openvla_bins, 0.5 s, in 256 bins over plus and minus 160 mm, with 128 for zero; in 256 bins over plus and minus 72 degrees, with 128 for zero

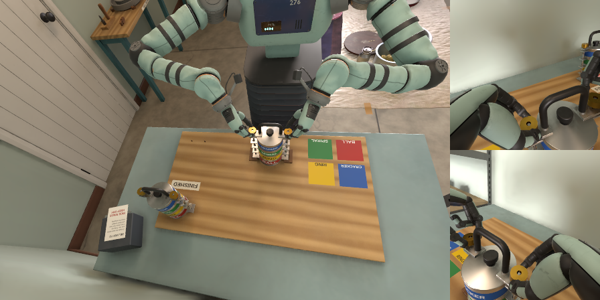R 86 -65 704, 71 31 64, 5 88 -48, 8, tips 13 25 104, 12 55 105, 6 36 59. L 198 -58 676, -40 38 84, 11 -88 46, 8, tips 14 -25 104, 13 -55 104, 6 -37 58. Base. Camera 775, -19 -47 -86

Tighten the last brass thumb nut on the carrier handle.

129 128 127 141 163 193 0 127 116 134 126 141 134 128 128 128 128 130 126 142 163 193 1 127 141 135 126 115 134 128 128 127 128 128 128
